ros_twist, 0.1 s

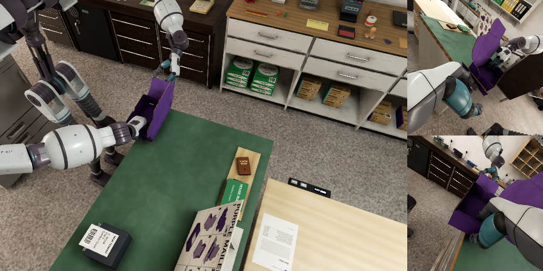R 499 -109 863, -1 14 -99, 1 99 13, 5, tips 21 43 153, 29 67 154, 5 69 154. L 438 208 929, -60 -63 -50, -79 56 24, 40, tips 22 -27 153, 30 -88 154, 6 -88 154. Base. Camera 1019 -703 1879, -19 56 -81, 93 36 3

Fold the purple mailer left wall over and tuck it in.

right_twist: {linear: {x: 0.000, y: 0.000, z: 0.000}, angular: {x: 0.00, y: 0.00, z: 0.00}}
right_gripper: {position: 0.000}
right_thumb: {thumb_x: 0.000, thumb_y: 0.000, thumb_z: 0.000}
right_index: {index_x: 0.000, index_y: 0.000, index_z: 0.000}
right_middle: {middle_x: 0.000, middle_y: 0.000, middle_z: 0.000}
left_twist: {linear: {x: 0.015, y: -0.067, z: 0.045}, angular: {x: -0.22, y: -0.61, z: -0.37}}
left_gripper: {position: 0.040}
left_thumb: {thumb_x: 0.000, thumb_y: 0.000, thumb_z: 0.000}
left_index: {index_x: 0.000, index_y: 0.000, index_z: 0.000}
left_middle: {middle_x: 0.000, middle_y: 0.000, middle_z: 0.000}
cmd_vel: {linear: {x: 0.000, y: 0.000}, angular: {z: 0.00}}
